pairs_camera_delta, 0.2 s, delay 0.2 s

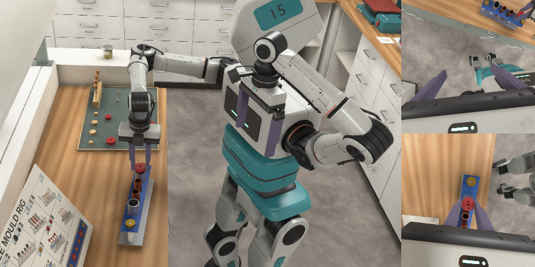R -203 111 1542, -7 80 60, 100 8 1, 36. L 141 9 1201, -7 80 60, -47 -56 69, 128. Base. Camera 1169, 7 -80 -60

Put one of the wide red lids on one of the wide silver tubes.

R: position x=-1 y=+7 z=+5 grip=-10 | L: position x=+0 y=+0 z=+0 | base forward=+0 left=+0 turn_left=+0.0
